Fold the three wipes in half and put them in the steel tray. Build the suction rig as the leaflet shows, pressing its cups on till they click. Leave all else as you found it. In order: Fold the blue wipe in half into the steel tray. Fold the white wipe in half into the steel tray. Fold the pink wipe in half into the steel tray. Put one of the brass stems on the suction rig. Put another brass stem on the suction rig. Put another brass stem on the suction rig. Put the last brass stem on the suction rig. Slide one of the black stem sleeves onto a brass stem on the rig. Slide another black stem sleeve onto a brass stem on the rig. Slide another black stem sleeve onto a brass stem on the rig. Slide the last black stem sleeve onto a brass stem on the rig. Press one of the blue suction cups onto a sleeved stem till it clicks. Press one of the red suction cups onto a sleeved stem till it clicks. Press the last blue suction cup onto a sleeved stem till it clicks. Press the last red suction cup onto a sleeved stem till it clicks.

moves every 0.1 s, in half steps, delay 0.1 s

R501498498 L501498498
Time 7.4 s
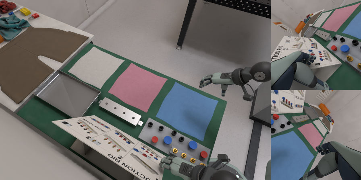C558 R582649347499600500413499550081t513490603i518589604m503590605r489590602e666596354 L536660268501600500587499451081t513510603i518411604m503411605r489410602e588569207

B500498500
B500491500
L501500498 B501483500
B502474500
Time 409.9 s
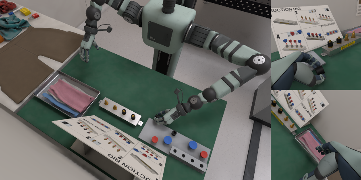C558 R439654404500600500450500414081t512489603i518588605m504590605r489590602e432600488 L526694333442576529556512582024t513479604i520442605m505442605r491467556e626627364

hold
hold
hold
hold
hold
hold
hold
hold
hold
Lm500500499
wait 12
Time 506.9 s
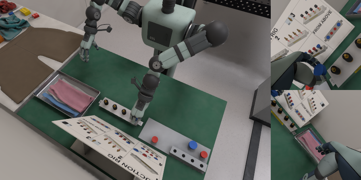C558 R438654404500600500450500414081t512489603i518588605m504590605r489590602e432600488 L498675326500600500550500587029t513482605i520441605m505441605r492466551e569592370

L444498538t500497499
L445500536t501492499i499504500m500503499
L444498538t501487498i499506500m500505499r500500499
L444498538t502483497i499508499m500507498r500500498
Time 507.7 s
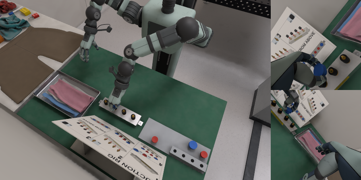C558 R438654404500600500450500414081t512489603i518588605m504590605r489590602e432600488 L472674342500600500550500587031t513483605i521440606m505440606r492466550e546595379

L451500535t501493499i499504499m500504499r500499499
L456502531t501494499i499503499m500503499r500499500
L465504525r500500501
L476508515r500501502
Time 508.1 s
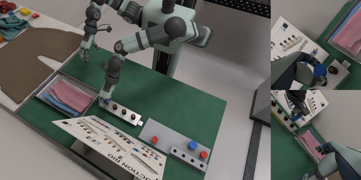C558 R438654404500600500450500414081t512489603i518588605m504590605r489590602e432600488 L461675348500600500550500587032t513484605i520440606m505440606r492465549e537599385

L486508510t501489498i499505499m500504499
Lt501485497i499507499m500506498r500500499
Lt501483497i499508499m500507498
hold
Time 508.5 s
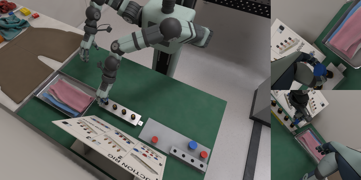C558 R438654404500600500450500414081t512489603i518588605m504590605r489590602e432600488 L458676350500600500550500587031t513484605i520440606m505440605r492466550e533602387

Lt501485497i499508498r500499498
Lt500488497i499507498
Lt500490498i499506498m500505498
L503498499t500491499i499505499m500505499
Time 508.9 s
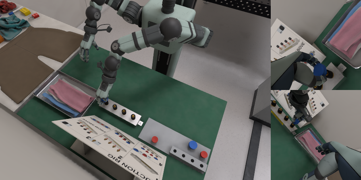C558 R438654404500600500450500414081t512489603i518588605m504590605r489590602e432600488 L458676350500600500550500587031t513484605i521440606m505440605r492465548e533601387

Lt501489498i499505499
Lt501484497i498508499m500507498
L504498501
Lt501485497i499508499r500499499
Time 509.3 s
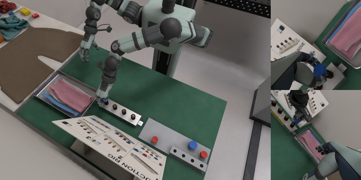C558 R438654404500600500450500414081t512489603i518588605m504590605r489590602e432600488 L458676350500600500550500587031t513484605i520440606m505440606r492464548e533601387

Lt501487497i499507498
Lt501488498i499506499m500506498
Lt501489498m500505498
hold
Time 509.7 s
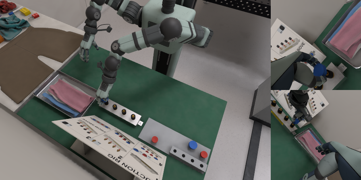C558 R438654404500600500450500414081t512489603i518588605m504590605r489590602e432600488 L458676350500600500550500587031t513484605i520440606m505440605r492464547e533601387

hold
hold
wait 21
L503500502501498503500
L503500502499498504500
